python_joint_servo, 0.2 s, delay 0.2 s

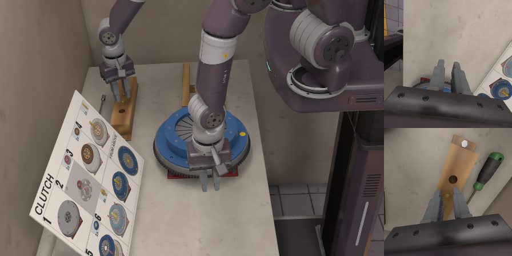R joints -3 75 6 59 0 40 63, 575 -162 99, 0 0 -100, 86 51 0, 24. L joints 22 5 74 90 3 11 -109, 307 284 155, 0 -1 -100, 100 10 0, 18. Torso joints 858. Base. Camera 298 1097 1023, 4 -76 -65, -100 0 -6
right.servo_j([-0.051, 1.316, 0.108, 1.029, -0.001, 0.691, 1.091])
right.gripper.move(0.024)
left.servo_j([0.378, 0.080, 1.288, 1.577, 0.049, 0.194, -1.897])
left.gripper.move(0.018)
torso.move(0.858)
base.move(0.000, 0.000, 0.000)

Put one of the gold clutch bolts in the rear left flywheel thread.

right.servo_j([-0.047, 1.370, 0.081, 0.977, -0.005, 0.716, 1.097])
left.servo_j([0.498, 0.112, 1.264, 1.538, 0.015, 0.223, -2.323])
